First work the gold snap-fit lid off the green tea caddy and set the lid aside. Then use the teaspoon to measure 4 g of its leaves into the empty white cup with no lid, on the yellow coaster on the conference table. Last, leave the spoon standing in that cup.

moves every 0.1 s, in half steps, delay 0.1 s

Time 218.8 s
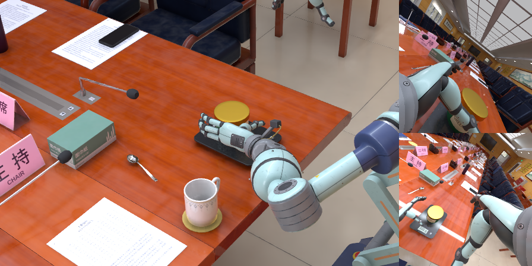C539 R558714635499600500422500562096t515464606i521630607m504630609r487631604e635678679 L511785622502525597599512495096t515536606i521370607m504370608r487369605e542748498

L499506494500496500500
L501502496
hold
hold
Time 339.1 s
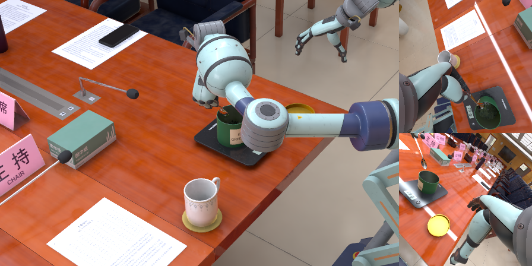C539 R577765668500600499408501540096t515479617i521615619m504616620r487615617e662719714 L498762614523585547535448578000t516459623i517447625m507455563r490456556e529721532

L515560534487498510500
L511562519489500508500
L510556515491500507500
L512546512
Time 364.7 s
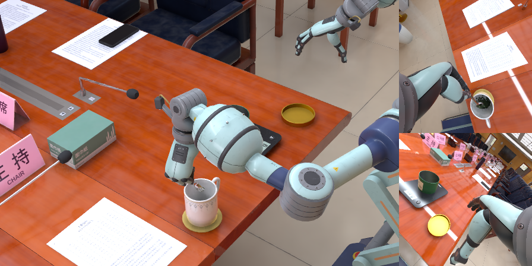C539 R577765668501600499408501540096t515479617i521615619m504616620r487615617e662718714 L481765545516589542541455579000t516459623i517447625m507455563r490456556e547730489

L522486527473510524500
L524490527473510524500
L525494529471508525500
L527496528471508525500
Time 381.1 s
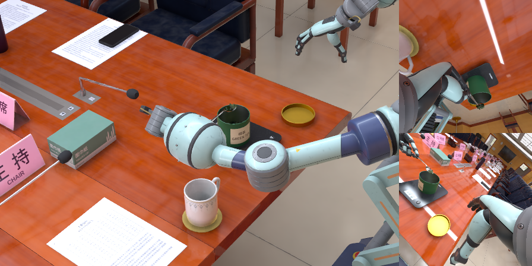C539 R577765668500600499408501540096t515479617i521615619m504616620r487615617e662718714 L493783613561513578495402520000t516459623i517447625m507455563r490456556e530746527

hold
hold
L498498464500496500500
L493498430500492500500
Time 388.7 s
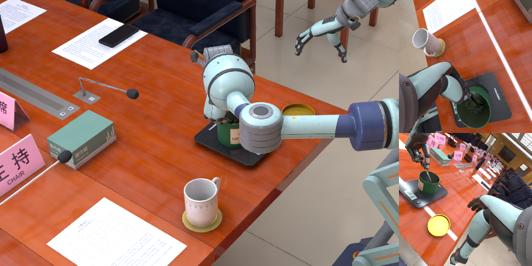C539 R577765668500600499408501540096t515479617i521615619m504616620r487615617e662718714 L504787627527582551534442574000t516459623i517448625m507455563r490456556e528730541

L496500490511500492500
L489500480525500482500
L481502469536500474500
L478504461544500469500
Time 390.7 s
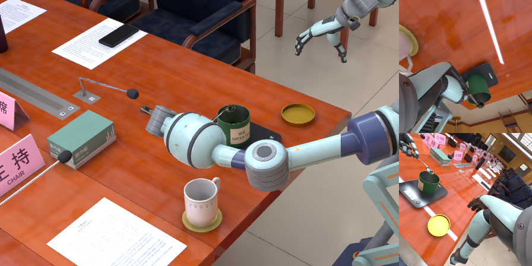C539 R577765668500600499408501540096t515479617i521615619m504616620r487615617e662718714 L493783613561513578495402520000t516459623i517448625m507455563r490456556e530745527

hold
hold
hold
hold
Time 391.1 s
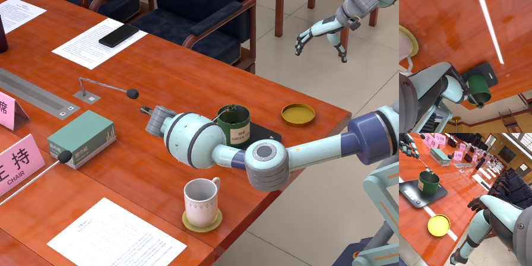C539 R577765668500600499408501540096t515479617i521615619m504616620r487615617e662718714 L493783613561513578495402520000t516459623i517448625m507455563r490456556e530746527

hold
hold
hold
hold
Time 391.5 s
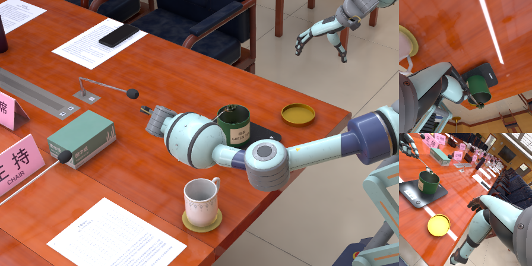C539 R577765668500600499408501540096t515479617i521615619m504616620r487615617e662718714 L493783613561513578495402520000t516459623i517448625m507455563r490456556e530746527

hold
L499496466500496500500
L493496430500492500500
L490498410500490500500
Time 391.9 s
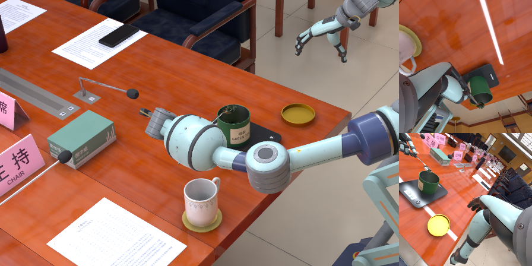C539 R577765668500600499408501540096t515479617i521615619m504616620r487615617e662718714 L492783608559513580495402520000t516459623i517448625m507455563r490456556e531745525

L490498408500490500500
L488496409500490500500
L488498409500488500500
L488498409500490500500
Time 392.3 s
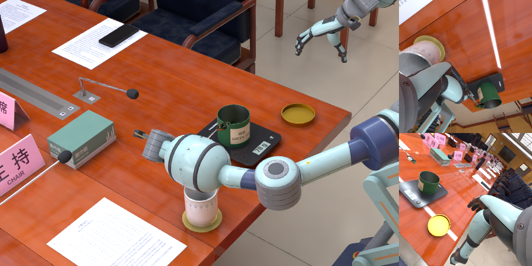C539 R577765668500600499408501540096t515479617i521615619m504616620r487615617e662718714 L488783589552514584493402520000t516459623i517448625m507455563r490456556e535744511

L489498407500490500500e507488481
L490496408500490500500e511490482
L490496408498490502500
L490500410498490500500
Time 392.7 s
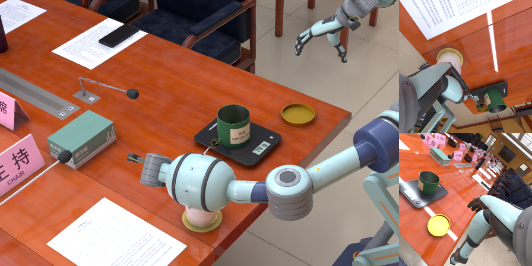C539 R577765668500600499408501540096t515479617i521615619m504616620r487615617e662718714 L485783571546514588492402520000t516459623i517448625m507455563r490456556e540741500

L490498410500488500500
L490498410500488500500
L490496410500490500500
L490498412500490500500
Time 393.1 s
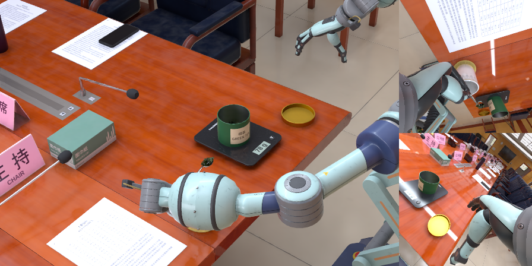C539 R577765668500600499408501540096t515479617i521615619m504616620r487615617e662718714 L481783549537515592490402520000t516459623i517448625m507455563r490456556e544739493

L491496416498490502500
L494488434491494507500
L495480458481500511500
L496472485472504516500
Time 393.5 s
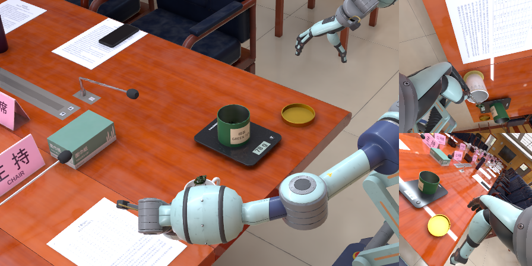C539 R577765668500600499408501540096t515479617i521615619m504616620r487615617e662718714 L478781533532520593493403524000t516459623i517448625m507455563r490456556e546738490

L499468506468508517500
L500466514467508519500
L502466516467508519500
L505468519467508519500
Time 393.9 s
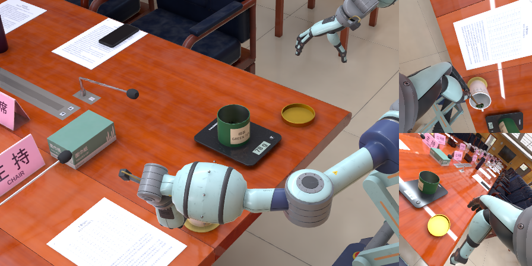C539 R577765668500600499408501540096t515479617i521615619m504616620r487615617e662718714 L477776533532543584505410544000t516459623i517448625m507455563r490456556e547734488

L506472523467510519500
L508474525468510517500
L511474529468508517500
L513476528469508521500
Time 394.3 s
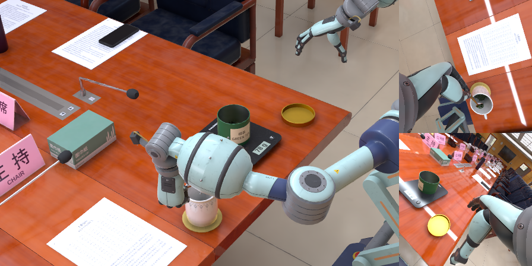C539 R577765668500600499408501540096t515479617i521615619m504616620r487615617e662718714 L477771538529567568521426564000t516459623i517448625m507455563r490456556e547732488

L514476526469508523500
L516478526471508523500
Re494510499 L518478525471510523500e480494525
L520482525471510525500
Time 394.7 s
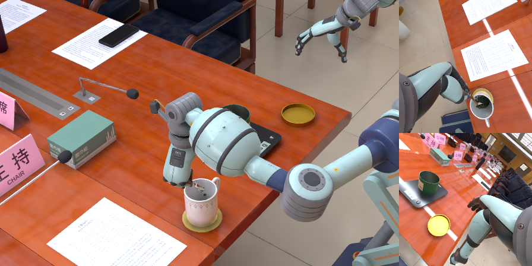C539 R577765668500600499408501540096t515479617i521615619m504616620r487615617e662718714 L480766544518587546538451578000t516459623i517448625m507455563r490456556e546731489

L520482527471508525500
L523488529471508525500
L525490529473510524500
L527494528473510524500
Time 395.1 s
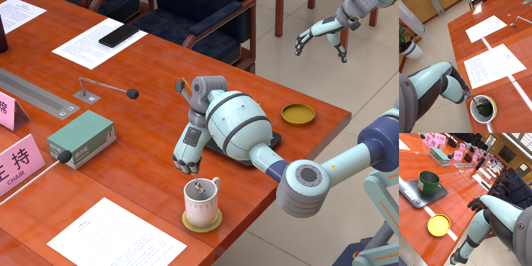C539 R577765668500600499408501540096t515479617i521615619m504616620r487615617e662718714 L483763549502597524551478583000t516459623i517448625m507455563r490456556e545730491

L526498526471508525500
Re494508499 L524502527475508522500e474492539
L522502523479508520500e479476536
L516498514486504512500e481476533
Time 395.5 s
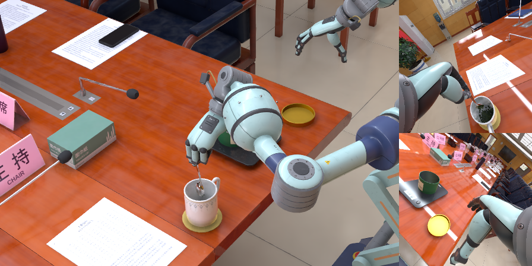C539 R577765668501600499408501540096t515479617i521615619m504616620r487615617e662718714 L488763555485599505558504581000t516459623i517448625m507455563r490456556e542729494

L509500503495502505500e486488525
L494488489505500493500
L482470478517500481500
L478462473525500476500
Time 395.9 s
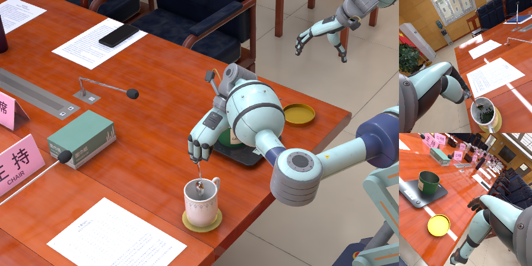C539 R577765668500600499408501540096t515479617i521615619m504616620r487615617e662718714 L488761555485599504559505580000t516459623i517448625m507455563r490456556e542726495

L476460473526500474500
L479470493526500474500
L487484522524500474500
L498496551521500477500
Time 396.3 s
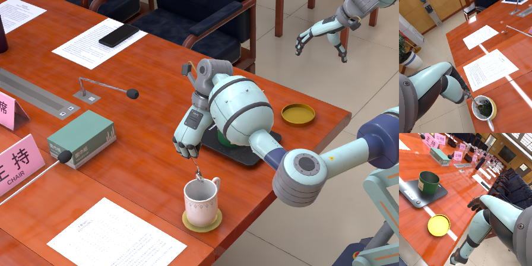C539 R577765668500600499408501540096t515479617i521615619m504616620r487615617e662718714 L483754553505597523557478579000t516459623i517448625m507455563r490456556e543725493

L505506572517500477500
L508512580515500479500
L513512581515498481500e465492572
L517512582514498486500e467492574
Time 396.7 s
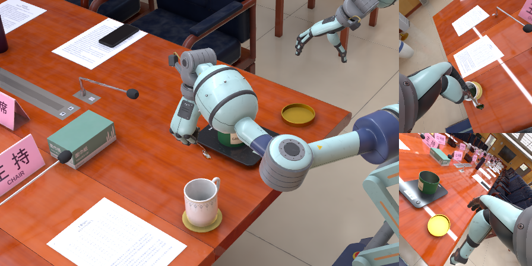C539 R577765668500600499408501540096t515479617i521615619m504616620r487615617e662718714 L485756569522591536552458575000t516459623i517448625m507455563r490456556e538723503

L519510584510498488500
L524510587509498491500
L527508593505498493500
L531504594
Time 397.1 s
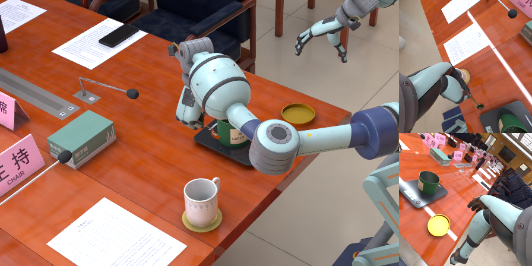C539 R577765668500600499408501540096t515479617i521615619m504616620r487615617e662718714 L489759589529586542546449572000t516459623i517448625m507455563r490456556e533722515

L533504596502498500500
L535506596500498502500e483494598
L537510593497498505500e489496597
L532526574493498507500e493502586
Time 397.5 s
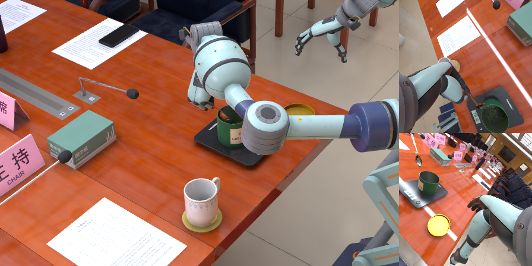C539 R577765668500600499408501540096t515479617i521615619m504616620r487615617e662718714 L496760611528586542545449573000t516459623i517448625m507455563r490456556e529721531

L526548549491498509500
L518560525490500512500
L514564514488500512500
L513556508491500507500
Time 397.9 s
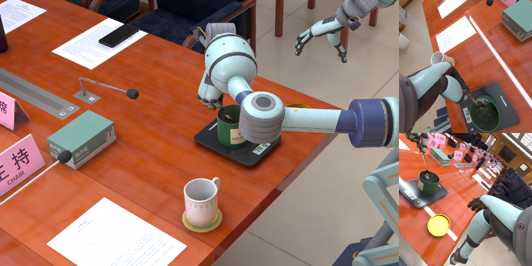C539 R577765668500600499408501540096t515479617i521615619m504616620r487615617e662718714 L500772620521591535548459577000t516459623i517448625m507455563r490456556e528723542

L513546508497500505500
L511536506504500499500t504483493
L509530503509500493500
L504522501514500488500
